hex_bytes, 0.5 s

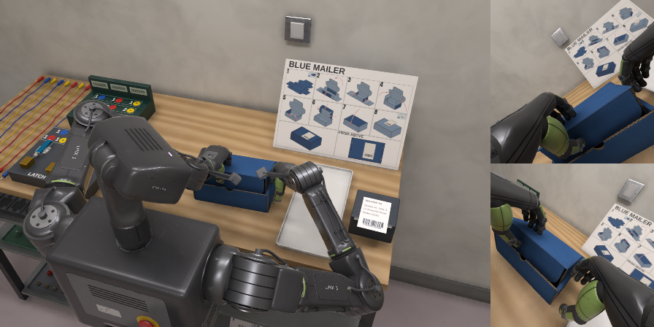R 59 935 920, -25 96 12, -1 -13 99, 54, tips 15 13 124, 21 83 125, 4 81 125, -13 81 122, -27 83 109. L -88 904 975, 11 92 37, -26 39 -88, 42, tips 16 -17 125, 21 -73 125, 4 -75 125, -13 -71 122, -27 -71 109. Base. Camera 1868, -2 67 74, 100 3 0

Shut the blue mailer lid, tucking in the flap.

7FE80E8078008008007778008008008027E580580080080080080080080080080088E9227BF67A7FE801A8C7F77F77FA80080A7FF7FE8117F77FE7D97F97FA7DF800800800800
